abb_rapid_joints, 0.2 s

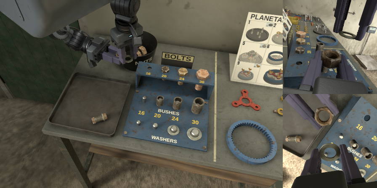R joints 71 -2 -115 104 -70 -24 120, 242 39 239, 0 0 -100, 97 -25 -1, 36. L joints 11 46 -86 80 18 50 30, 257 98 189, 26 -96 -1, -96 -26 1, 29. Torso joints 747. Base. Camera -185 -409 804, 46 42 -78, 67 -74 1
T_ROB_R: MoveAbsJ [71.0,-1.7,-115.1,103.8,-70.3,-24.0,119.8], vmax, fine, tool0;
T_ROB_R: g_MoveTo 36.1;
T_ROB_L: MoveAbsJ [11.2,46.3,-85.6,80.1,18.3,50.4,29.6], vmax, fine, tool0;
T_ROB_L: g_MoveTo 29.1;
Set_torso [747.0];
Set_base [0.0,0.0,0.0];

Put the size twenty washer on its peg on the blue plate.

T_ROB_R: MoveAbsJ [69.8,6.2,-118.5,110.4,-67.4,-28.9,117.7], vmax, fine, tool0;
T_ROB_R: g_MoveTo 0.0;
T_ROB_L: MoveAbsJ [15.5,50.8,-85.9,86.7,11.1,38.7,35.1], vmax, fine, tool0;
T_ROB_L: g_MoveTo 0.5;
Set_base [-0.2,0.0,0.0];
